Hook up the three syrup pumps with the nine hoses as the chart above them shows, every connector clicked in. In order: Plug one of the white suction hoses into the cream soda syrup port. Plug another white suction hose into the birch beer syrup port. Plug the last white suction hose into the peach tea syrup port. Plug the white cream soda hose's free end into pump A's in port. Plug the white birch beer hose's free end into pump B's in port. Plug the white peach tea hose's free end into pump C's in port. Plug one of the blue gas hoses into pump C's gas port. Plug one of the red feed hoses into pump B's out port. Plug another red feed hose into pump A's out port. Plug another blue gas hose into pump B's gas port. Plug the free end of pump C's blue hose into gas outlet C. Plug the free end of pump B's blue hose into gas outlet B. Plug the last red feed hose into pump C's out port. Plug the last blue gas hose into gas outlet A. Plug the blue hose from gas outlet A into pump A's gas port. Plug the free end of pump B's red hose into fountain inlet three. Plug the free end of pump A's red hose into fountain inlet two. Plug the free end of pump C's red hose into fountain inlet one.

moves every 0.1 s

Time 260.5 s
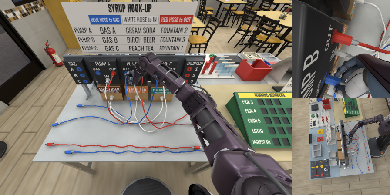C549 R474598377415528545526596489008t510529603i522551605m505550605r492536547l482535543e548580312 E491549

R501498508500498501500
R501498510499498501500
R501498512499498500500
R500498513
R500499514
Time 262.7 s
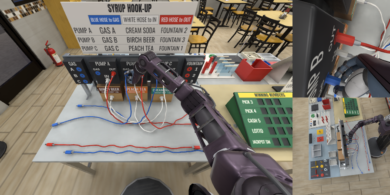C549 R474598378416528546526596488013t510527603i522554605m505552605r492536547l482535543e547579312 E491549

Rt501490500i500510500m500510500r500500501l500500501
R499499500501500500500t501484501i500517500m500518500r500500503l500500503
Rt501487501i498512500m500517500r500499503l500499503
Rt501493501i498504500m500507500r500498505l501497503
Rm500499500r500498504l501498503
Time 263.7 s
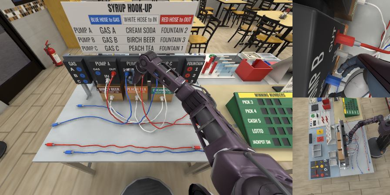C549 R476597377416528546526596489043t513512605i520567606m505567605r492534555l482533550e548580312 E491549

R523488486498495496500e527486501
R522480481495488490500e522469507
R516475478496482486500e516460509
R512475476501478485500e517458506
R510479474507477486500e521460502
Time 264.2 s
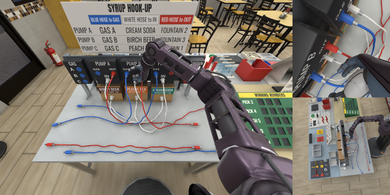C549 R485588367414545524545589497043t513512605i520567606m505567605r492534555l482533550e559566314 E491549

R510482474513479489500e526467497
R510485476518481491500e529471493
R509487478522483492500e528475491
R507490480523485493500e527477490
R506491481524487494500e524483489
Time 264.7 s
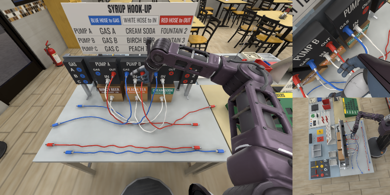C549 R490582356416551516553575541043t513512605i520567606m505567605r492534555l482533550e572552311 E491549

R504493485519491496500e518490491
R502496491511495498500e509497495
Re504500498
hold
hold
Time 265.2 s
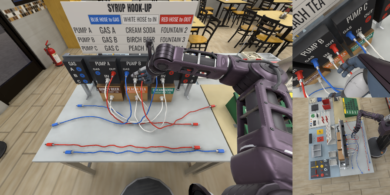C549 R491580353416551517552567554043t513512605i520567606m505567605r492534555l482533550e577549308 E491549

hold
hold
B500502500
B501508500
B503518500
B505528500
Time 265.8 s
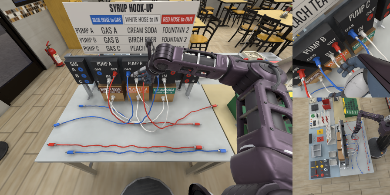C549 R490580353416551517551567554043t513512605i520567606m505567605r492534555l482533550e575549309 E491549

B506537501
B507545501
B508552501
B508558500
B509564501
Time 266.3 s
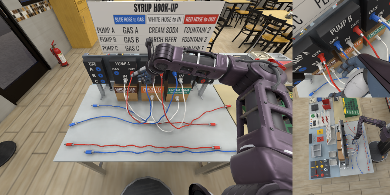C549 R490580353416551517552567554043t513512605i520567606m505567605r492534555l482533550e579549308 E491549

B510568501
B511570501
B512572501
B511570501
B511570501
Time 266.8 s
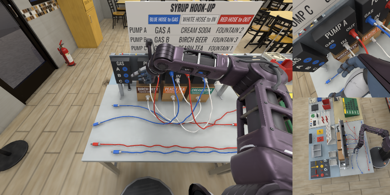C549 R491580353416551517552567554043t513512605i520567606m505567605r492534555l482533550e577549308 E491549

B510568501
B510564501
B509559500
B508551500
B506543501
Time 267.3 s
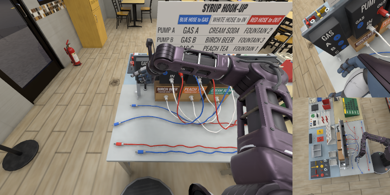C549 R491580353416551517552567554043t513512605i520567606m505567605r492534555l482533550e581549308 E491549

B505536501
B504527500
B503517500
B501508500
hold
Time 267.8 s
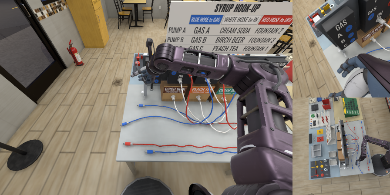C549 R491580353416552517552567554043t513512605i520567606m505567605r492534555l482533550e578549308 E491549

hold
hold
hold
hold
R501512506504491501500
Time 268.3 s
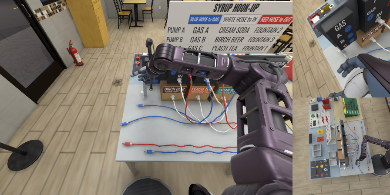C549 R491580353416551517551567554043t513512605i520567606m505567605r492534555l482533550e577549308 E491549

R505526512507482502500
R508537516511476502500
R508541515514475502500
R507545514517476501500
R508548514519477499500e504522494
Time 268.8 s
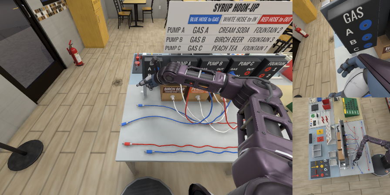C549 R494600360413548492522552583043t513512605i520567606m505567605r492534555l482533550e582561305 E491549

R508550514522480496500
R508551513523483493500
R507553512524486488500
R506550512524490485500
R505549511523493482500
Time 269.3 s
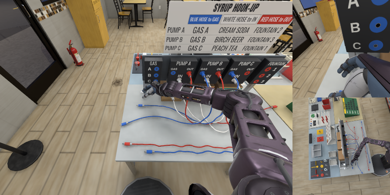C549 R499626367426567493503514599043t513512605i520567606m505567605r492534555l482533550e579572304 E491549

R503547510522496480500
R500546508520498477500
R497543505518500477500
R495537503513501482500
R496530502508502488500
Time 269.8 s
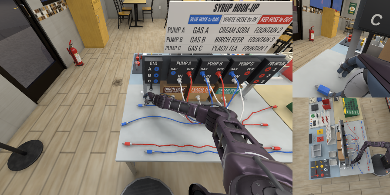C549 R499648372452587513500485599043t513512605i520567606m505567605r492534555l482533550e569590301 E491549

R497518501504501494500
hold
hold
hold
R495507500500501499500t500505500i500495500m500495500
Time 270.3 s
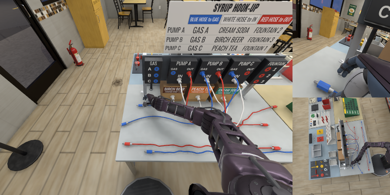C549 R499651372455588516500483598042t513512605i520567606m505567605r492534555l482533550e566593300 E491549

R491515501
R490519502t500505500i500494500m500495500e482508501
R492518502t500505500i500494500m500495500
R493514501t500505500i500494500m500495500
R494511500t500505500i500494500m500495500
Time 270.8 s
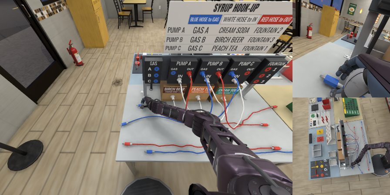C549 R495660373456589515500483599025t513520605i520557606m505558605r492534555l482533550e558597300 E491549

R497505500t500505500i500494500m500495500
Rt500505500i500494500m500495500
Rt499505500i500493500m500495500
Rt499505500i500493500m500495500
Rt499500499i499499499m500495500
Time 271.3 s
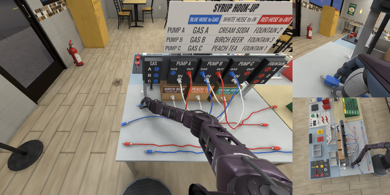C549 R495661373456588516500483599014t514524605i521551607m505551605r492534555l482533550e557598300 E491549

R499501500t499500499m500495500
Rm500495500
Rt500506499i499495499m500499499
Rt500513497i499492498m500497497r500500498l501500498
R499493496499500500500t501520494i499489497m499494496
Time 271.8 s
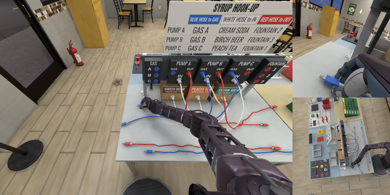C549 R495661374456588516501483599012t514525604i520550606m505548605r492534555l482533550e556598300 E491549

R500480489497501502500m499492496r500500498
R502467484492505507500r500500498l501500498
R505460481485509513500r500500498
R510459483480513517500r500500498l500500498e531476503
R515461487478516517500e529475502
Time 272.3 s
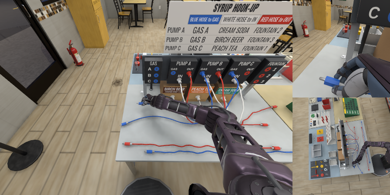C549 R496646366444583506513502599010t513526604i521549606m505548605r492534552l483533546e569591300 E491549

R518464490477519516500r500500498l500500498e526478500
R519467491478520514500
R519469492479521513500
R520470493480523512500r500500498l500501499
R519472494480524512500
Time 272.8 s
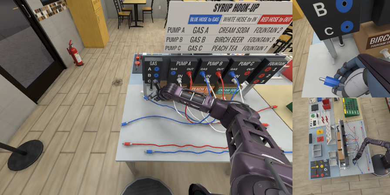C549 R506628362425566503544546578010t512526604i521549606m505548605r492534549l482533544e580583299 E491549

R518473495481525511500
R517475495482525511500
R516476496483525511500t503519493r499501499l500501499e511489497
R514479497484526511500e509489498
R512482499485526510500
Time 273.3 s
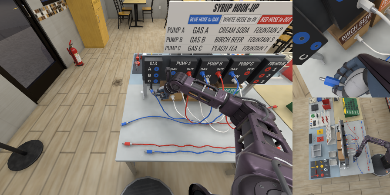C549 R515616361418554521557574536010t513526604i521549606m505548605r491535547l482535543e586578297 E491549

R509486504486527510500
R506492511487527511500t503518494i497489496r500501499
R503497518489525510500
R500501523491520508500
R499501520494513504500
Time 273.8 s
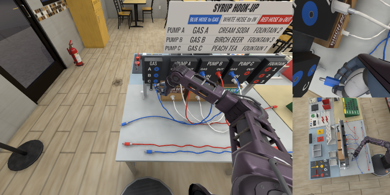C549 R517613368423547543551586499010t512526604i520549606m505548605r491536547l482535543e582578299 E491549

hold
hold
R500499499501500500500
hold
hold
hold
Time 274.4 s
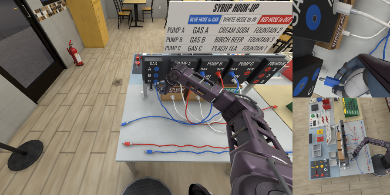C549 R518613371424547546550586495010t512526604i520549606m505548605r491536547l482535543e580578301 E491549

hold
R499499498
R499499499499501500500
R499499501497505500500
R499499503495509500500
R499499504496507500500
R499499504
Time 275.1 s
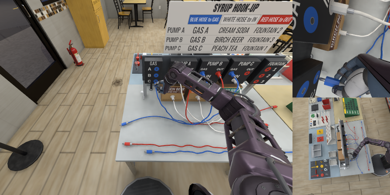C549 R518613373428549550549586486010t512526604i520549606m505548605r491536547l482535543e578578302 E491549

R500500504
R500499505
R499499506
R499499507
hold
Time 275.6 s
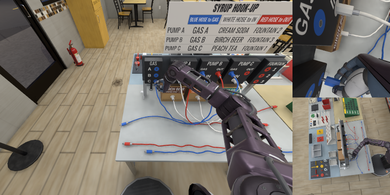C549 R518614376428549549549586486010t512526604i520549606m504548605r491536547l482535543e576578304 E491549

Rt505518494
hold
hold
R499499502t505521492i498487495m500490495
R499499504500501500500t506530486i497483492m500486492
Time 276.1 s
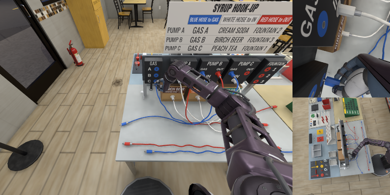C549 R518614377428549549549586486009t512526604i520549606m505548605r491536547l482535543e576578304 E491549

R499499505t506531485i497482492
R499498508500501500500t506532485i496482492m498484491
R499497510500501500500m496483491
R498497512
R498497513500501500500t505531485m497484492
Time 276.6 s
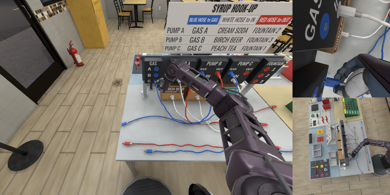C548 R518614378429551549549585483009t510527604i520548605m507549605r491536547l482535543e574577306 E491549

R498498514
R498498514
R497498513501501501500
R497498513501502501500e496494505
Re499491504
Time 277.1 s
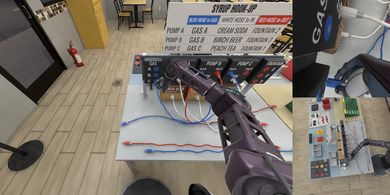C548 R518614380429552549549585481008t507529603i520548606m504551605r491536547l482535543e572576308 E491549

R497498508
R496499503504500500500
R496500501504499500500e507498497
R496500500
hold
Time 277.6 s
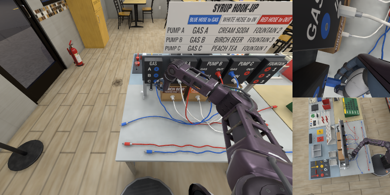C549 R518614378430550550549585483008t509529604i520549606m504550606r491536547l482535543e575574305 E491549

hold
hold
R497498500499501500500
R496498499497503500500
R496498501
R497498504
